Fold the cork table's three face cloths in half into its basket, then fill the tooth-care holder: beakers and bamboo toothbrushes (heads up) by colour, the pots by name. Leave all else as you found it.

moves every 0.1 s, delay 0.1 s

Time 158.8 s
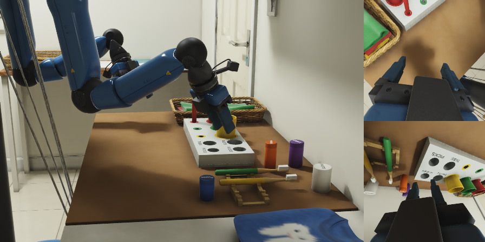C517 R530593531536590526442499582033e441573544 L463594625540582459429499429094e365574638

R506505479493511510500
R506506480493511511500
R506507480493511511500
R506507481494511511500
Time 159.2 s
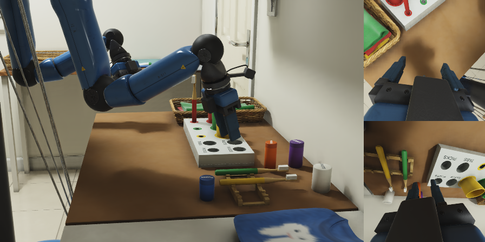C517 R532595523525596513455500589033e448571542 L463594625540582459429499429094e365574638

R505508482495511512500
R504509483495510513500
R504511484496510513500
R504512486496510513500
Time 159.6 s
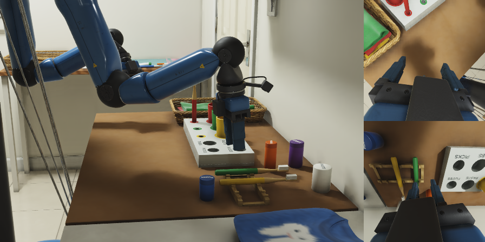C517 R534599515508600503470500595033e457568539 L463594625540582459429499429094e365574638

R503513488496509513500
R502515490497508513500
R501518492497508513500
R500521495497506512500
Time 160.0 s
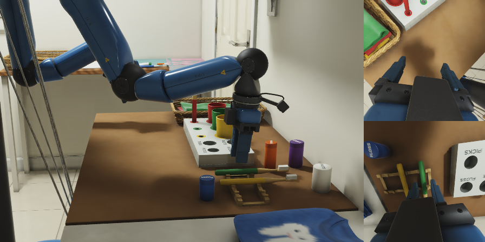C517 R536606510488599498483500599033e467563536 L463594625540582459429499429094e365574638

R500522498498503510500
R500518499499501506500
R500512500500500503500
R499506500
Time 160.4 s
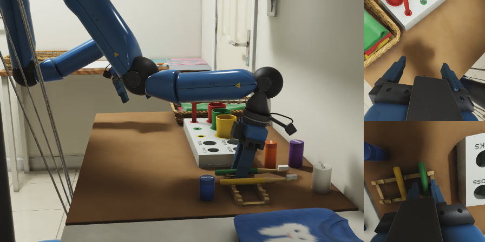C517 R536615508474597497488500599033e474558535 L463595625540582459429499429094e365574638

hold
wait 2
R500500500500500500492
hold
hold
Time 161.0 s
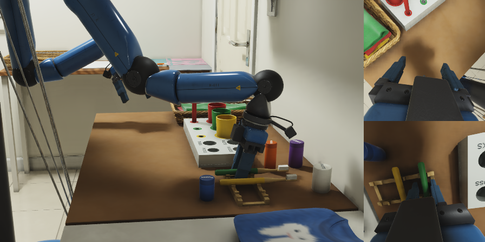C517 R536616508474597497488500599033e475558535 L463595625540582459429499429094e365574638

hold
R500499500500500500492
hold
R500500500500500500492
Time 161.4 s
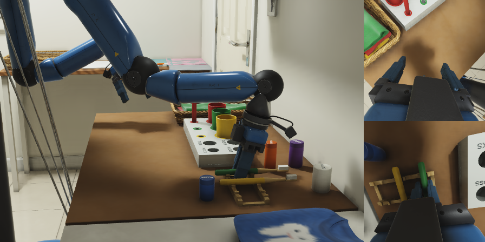C517 R536616508474597497488500599019e475558535 L463594625540582459429499429094e365574638

hold
R500500500500500500494
hold
R500500500500500500494
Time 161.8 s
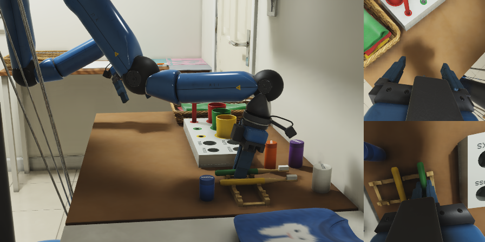C517 R536616508474597497488500599014e475558535 L463594625540582459429499429094e365574638

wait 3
R499495500500500499500
R498489500500501498500
R499482500500500496500
R500477501501499494500
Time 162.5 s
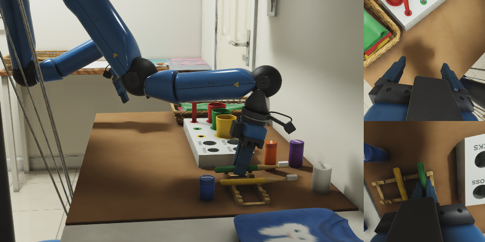C517 R535613508476597497488500599014e474559535 L463595625540582459429499429094e365574638

R500477502502497490500
R499480504502494488500
R499484505502492487500
R499487506503492486500
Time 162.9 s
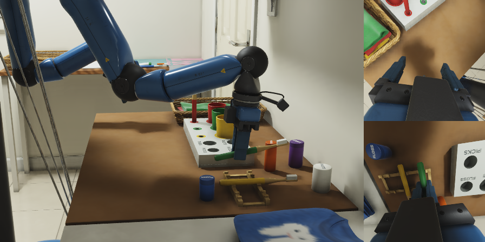C517 R535603510493600498482500598014e467563536 L463594625540582459429499429094e365574638

R498489507504491486500
R498490507504491487500
R499491508504491487500
R498492509505491487500
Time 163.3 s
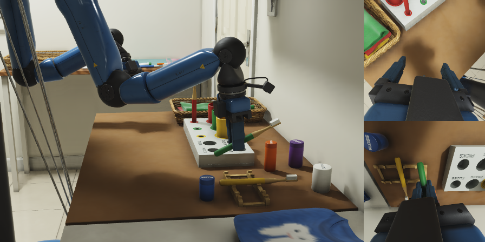C517 R535598513516599505467500594014e456568538 L463594625540582459429499429094e365574638

R497492510505492488500
R497491510506492488500
R497491511506491487500
R496492512506491488500
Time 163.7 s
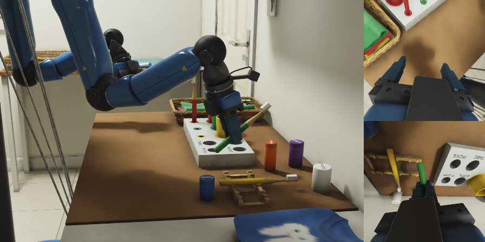C517 R533595517531594515456500590014e450570540 L463594625540582459429499429094e365574638

R495493514507491489500
R495493514507491488500
R495493515508491488500
R494494516508490489500
